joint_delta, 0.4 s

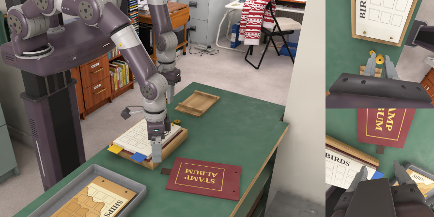R joints -3 57 24 64 1 34 -36, 542 -164 84, 1 1 -100, 62 -78 0, 75. L joints -16 32 38 90 0 19 106, 421 86 121, 1 0 -100, -100 -1 -1, 24. Torso joints 859. Base. Camera 1049 -892 747, -48 72 -50, 84 55 -1

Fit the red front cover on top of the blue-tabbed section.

R492545472450497534674503 L500500500500500500500476 B500500500
